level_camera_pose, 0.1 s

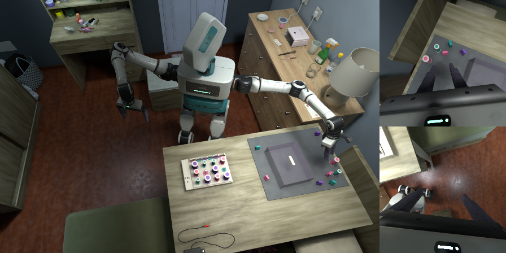R -331 1124 715, 0 100 0, -98 0 22, 128. L 804 1223 515, 27 92 -30, -74 0 -67, 43. Base. Camera 1375, -1 86 50, 100 1 0
R417781429500600500402500522128 L701806379527592470426500433043 B500500500

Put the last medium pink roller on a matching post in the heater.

L714809379529591470429500430043
